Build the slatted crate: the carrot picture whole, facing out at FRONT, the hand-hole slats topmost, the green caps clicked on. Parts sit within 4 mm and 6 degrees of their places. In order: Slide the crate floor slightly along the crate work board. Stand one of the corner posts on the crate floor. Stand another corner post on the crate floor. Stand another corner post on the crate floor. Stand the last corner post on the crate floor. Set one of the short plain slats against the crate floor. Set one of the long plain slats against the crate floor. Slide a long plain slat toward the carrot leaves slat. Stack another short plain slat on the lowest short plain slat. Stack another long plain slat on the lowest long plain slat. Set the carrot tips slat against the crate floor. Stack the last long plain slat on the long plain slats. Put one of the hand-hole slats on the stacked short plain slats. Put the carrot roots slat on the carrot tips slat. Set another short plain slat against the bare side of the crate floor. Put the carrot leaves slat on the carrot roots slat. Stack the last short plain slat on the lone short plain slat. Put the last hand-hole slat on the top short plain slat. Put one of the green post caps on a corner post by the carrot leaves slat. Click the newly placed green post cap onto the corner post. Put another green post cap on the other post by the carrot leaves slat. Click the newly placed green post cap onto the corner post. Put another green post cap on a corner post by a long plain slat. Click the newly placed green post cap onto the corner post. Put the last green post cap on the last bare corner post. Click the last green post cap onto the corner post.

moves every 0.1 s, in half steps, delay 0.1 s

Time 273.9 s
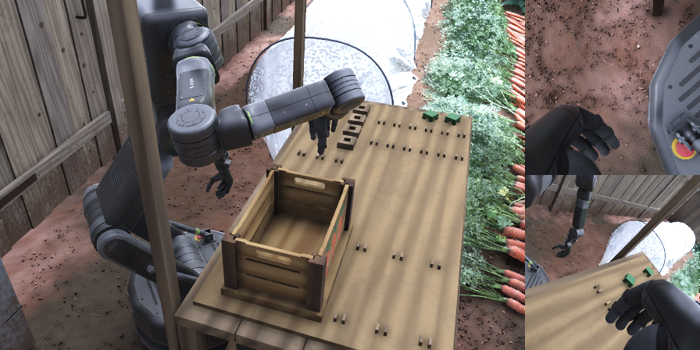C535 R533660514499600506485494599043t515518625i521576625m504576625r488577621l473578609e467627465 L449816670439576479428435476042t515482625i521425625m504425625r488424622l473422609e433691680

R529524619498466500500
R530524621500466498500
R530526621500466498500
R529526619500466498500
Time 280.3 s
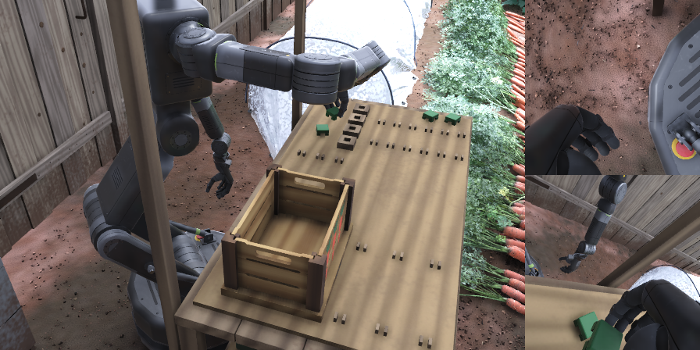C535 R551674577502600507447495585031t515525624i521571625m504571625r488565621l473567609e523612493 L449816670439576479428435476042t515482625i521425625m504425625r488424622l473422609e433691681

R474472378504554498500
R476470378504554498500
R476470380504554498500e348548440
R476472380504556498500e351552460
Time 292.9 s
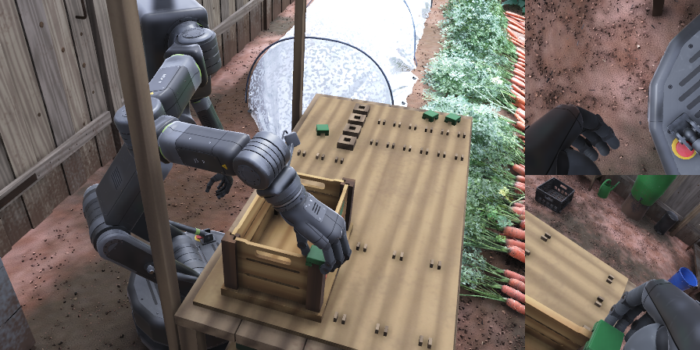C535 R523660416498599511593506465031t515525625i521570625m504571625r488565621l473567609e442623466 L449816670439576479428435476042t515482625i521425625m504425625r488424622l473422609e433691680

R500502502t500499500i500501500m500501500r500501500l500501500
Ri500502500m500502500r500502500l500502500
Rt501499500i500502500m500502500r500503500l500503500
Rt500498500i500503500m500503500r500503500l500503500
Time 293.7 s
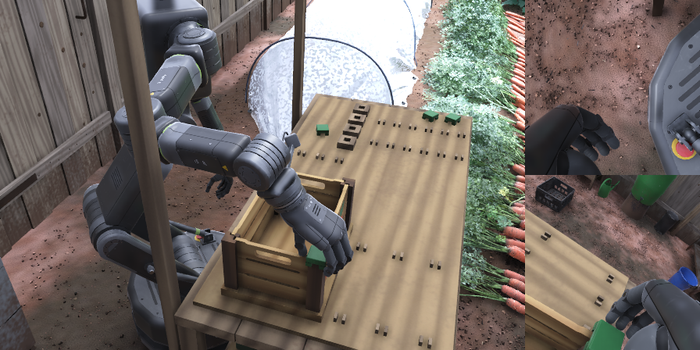C535 R523661416498599511593506465044t515518625i521576625m504577625r488573621l473575609e442623466 L449816670439576479428435476042t515482625i521425625m504425625r488424622l473422609e433691680

R500496504
R500486504
R500476504
R497474506498500500500
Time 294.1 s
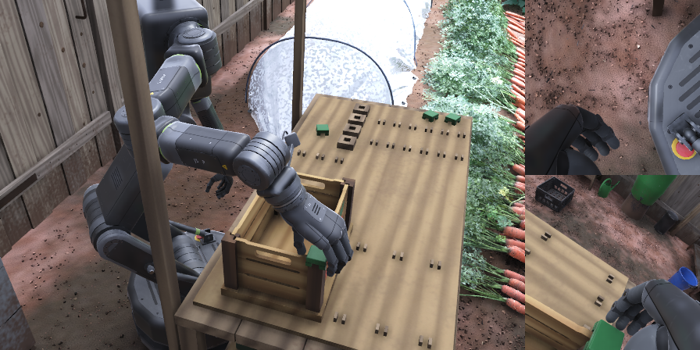C535 R523660416498599511593506465044t515517625i521577625m504576625r488577621l473579609e442623467 L449816670439576479428435476042t515482625i521425625m504425625r488424622l473422609e433691680

R491478509494500499500
R479486514490500497500
R472494519488500497500
R474502519488500497500
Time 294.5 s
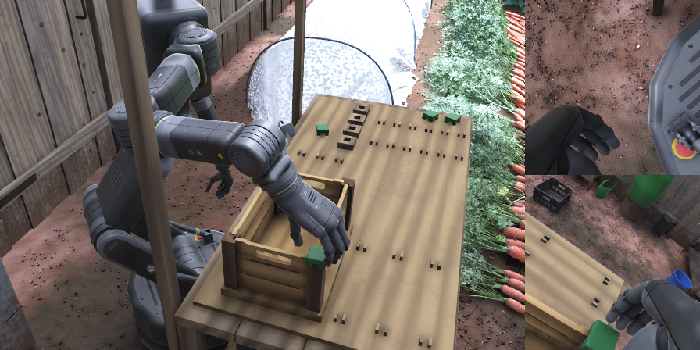C535 R520656418499600507594503465044t515517625i521577625m504576625r488577621l473579609e438622468 L449816670439576479428435476042t515482625i521425625m504425625r488424622l473422609e433691680

R481508514490500499500
R491512509
R496516504
R496520502500500504500
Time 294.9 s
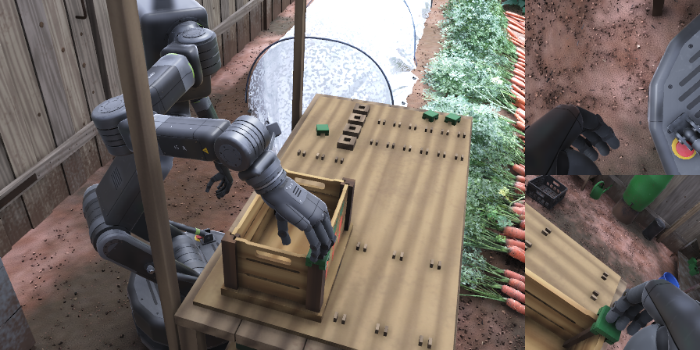C535 R516657420500600500594500465044t515517625i521576625m504576625r488577621l473579609e431624470 L449816670439576479428435476042t515482625i521425625m504425625r488424622l473422609e433691680

R494524503m500501501
R494526501
R496528498503500508500i501499501
hold
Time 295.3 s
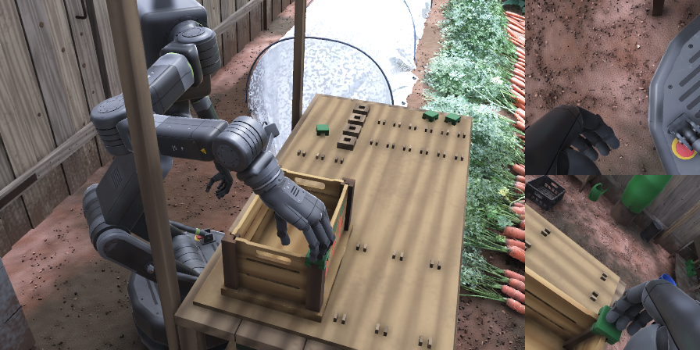C535 R516657420502600498593498464044t515517625i521577625m504576624r488577621l473579609e430624471 L449816670439576479428435476042t515482625i521425625m504425625r488424622l473422609e433691680

hold
R498520500505498508500
R500512500
R504504500503500506500
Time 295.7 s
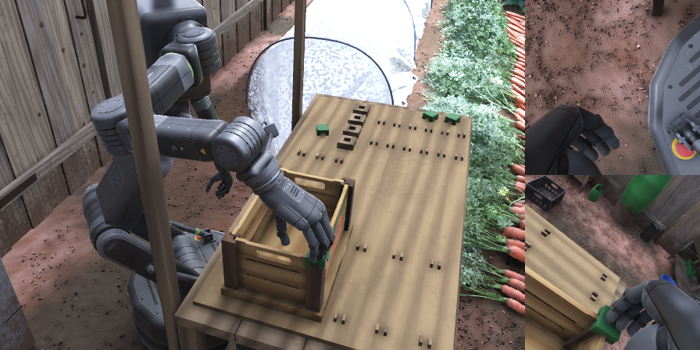C535 R515657420502600499594498465045t515517625i521577625m504576625r488577621l473579609e430625471 L449816670439576479428435476042t515482625i521425625m504425625r488424622l473422609e433691680

R506494501500500504500i501498500m500501501
R504486504
R502478504i500499500
R500482504i499501500m500500499
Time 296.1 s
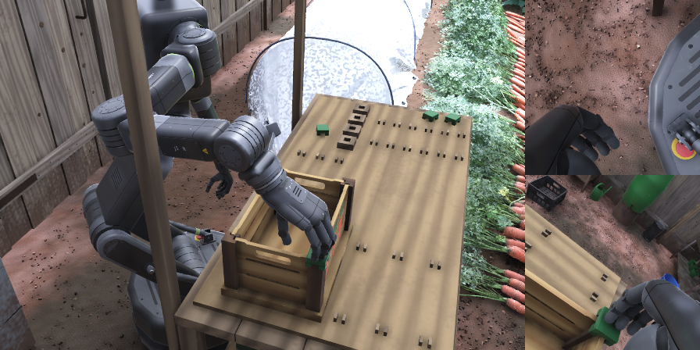C535 R516656420501600500594499465044t515517625i522575626m504577626r488577621l473579609e431623470 L449816670439576479428435476042t515482625i521425625m504425625r488424622l473422609e433691680

hold
hold
R500498502
R502498504
R515496512500498500500
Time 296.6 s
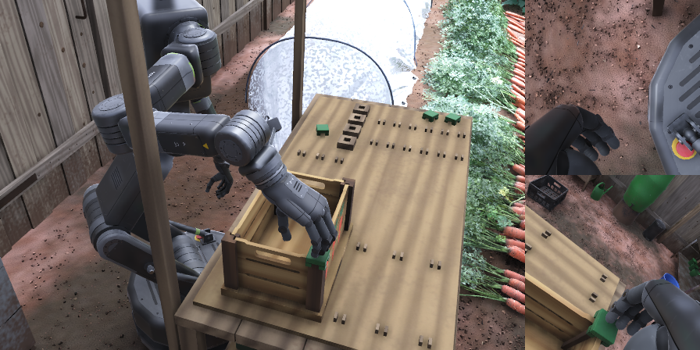C535 R516654420500600500594500465044t515517625i521576626m504577625r488577621l473579609e431622470 L449816670439576479428435476042t515482625i521425625m504425625r488424622l473422609e433691680

R533494524500496500500
R555492542500492500500
R575492556500488500500
R592490566500486500500e555496484
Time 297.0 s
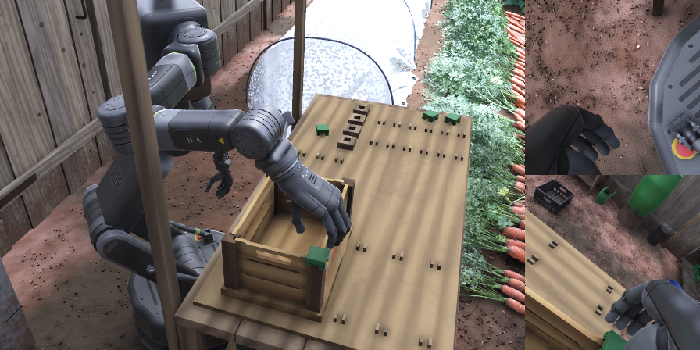C535 R525654426500600500595500469044t515517625i521576626m504577625r488577621l473579609e434621469 L449816670439576479428435476042t515482625i521425625m504425625r488424622l473422609e433691680

R601488573500484500500e563498485
R594488570500484500500
R579490560500488500500
R555494542500492498500
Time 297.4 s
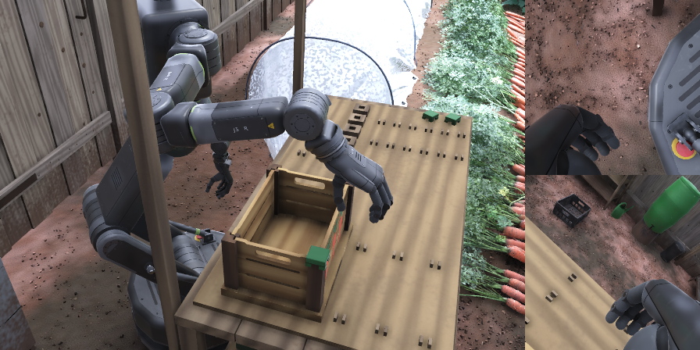C535 R545652440499600500598501480044t515517625i521576626m504577625r488577621l473579609e447620465 L449816670439576479428435476042t515482625i521425625m504425625r488424622l473422609e432691681

R535496528500494498500
R518496514
hold
R500498504
